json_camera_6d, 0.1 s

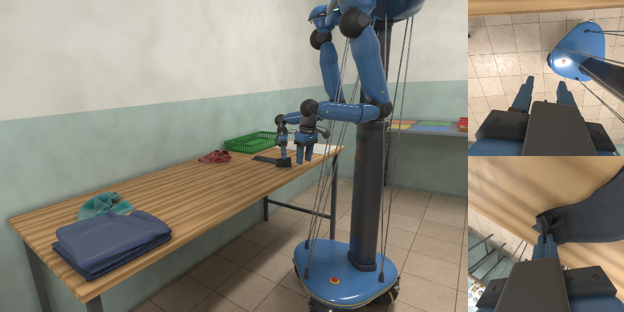R 291 9 1639, 6 99 -16, 13 15 98, 4. L 302 16 1221, -2 93 36, 81 -20 55, 45. Base. Camera 505, -5 -97 -26
{"right": {"position": [0.291, 0.009, 1.639], "rotation": [-0.990, 0.076, 0.116, 0.126, 0.151, 0.980], "gripper": 0.004}, "left": {"position": [0.302, 0.016, 1.221], "rotation": [-0.589, -0.298, 0.752, 0.808, -0.199, 0.554], "gripper": 0.045}, "base": [0.000, 0.000, 0.000]}

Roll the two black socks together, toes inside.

{"right": {"position": [0.292, 0.008, 1.650], "rotation": [-0.989, 0.089, 0.122, 0.141, 0.260, 0.955], "gripper": 0.006}, "left": {"position": [0.302, 0.016, 1.221], "rotation": [-0.589, -0.298, 0.752, 0.808, -0.199, 0.554], "gripper": 0.045}, "base": [0.000, 0.000, 0.000]}
